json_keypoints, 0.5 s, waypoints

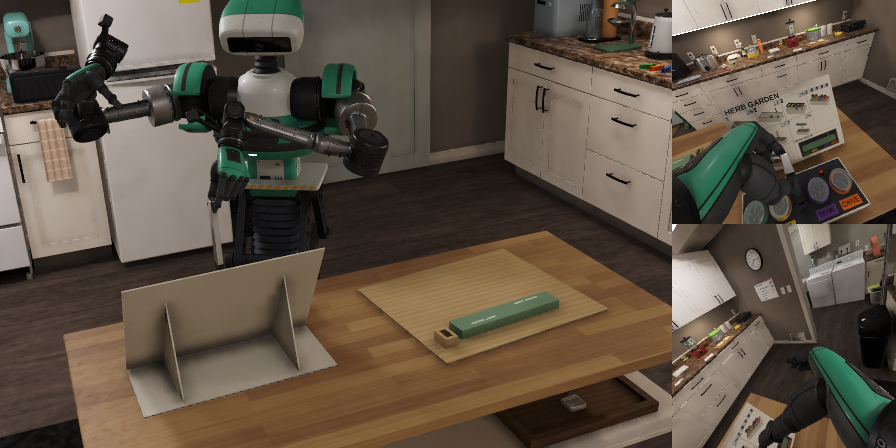R 558 -233 541, 68 51 -53, 59 -80 -2, 96, tips 15 -12 123, 21 106 124, 4 106 125, -13 107 122, -28 104 102. L 480 -10 295, 22 -35 -91, -86 -51 -1, 14, tips 16 -26 124, 15 -64 125, 7 -45 62, -10 -43 56, -22 -42 51. Base. Camera 2175 525 983, -91 -14 -39, -13 99 -4
{"right": {"points": [476.5, -294.1, 604.4, 523.2, -185.9, 542.0, 592.0, -279.3, 539.5], "thumb": [14.9, -12.1, 123.1], "index": [21.1, 105.7, 124.2], "middle": [4.0, 106.3, 125.3], "ring": [-12.5, 106.7, 121.6], "little": [-28.1, 104.4, 102.2]}, "left": {"points": [452.7, 32.7, 404.3, 464.9, -18.3, 295.1, 494.2, -1.0, 295.5], "thumb": [15.5, -25.7, 124.1], "index": [15.0, -64.2, 125.2], "middle": [6.9, -45.2, 62.4], "ring": [-10.0, -43.5, 55.7], "little": [-21.9, -41.7, 51.1]}, "base": [0.0, 0.0, 0.000]}

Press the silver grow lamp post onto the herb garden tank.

{"right": {"points": [477.1, -294.8, 605.0, 522.5, -186.4, 542.2, 592.3, -279.0, 539.9], "index": [21.1, 105.6, 124.3]}, "left": {"points": [451.9, 33.1, 391.8, 470.6, -14.5, 282.8, 487.9, -4.4, 283.2], "thumb": [18.7, -54.2, 113.8], "index": [21.0, -35.2, 112.0], "middle": [6.9, -45.3, 62.4], "ring": [-10.2, -43.7, 55.5], "little": [-21.5, -41.7, 51.2]}, "base": [0.1, -0.4, -0.001]}
